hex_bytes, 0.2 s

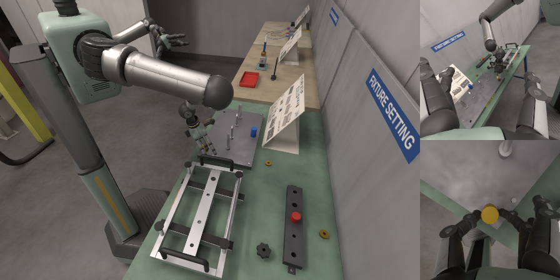R -41 708 774, 29 95 7, 37 -4 -93, 30, tips 0 -25 145, 23 81 144, 0 23 147, -23 81 144. L -213 343 1093, 38 14 -91, -86 42 -30, 126, tips 0 76 145, 23 -103 129, 0 -74 147, -23 -103 129. Base. Camera 772, -1 66 75, 100 2 0

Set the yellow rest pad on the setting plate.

8167FD7B8800800800BAB8007D07FF80080F7F980082C802800800800800800800800800800000800800800800800800800800800800800800800800800
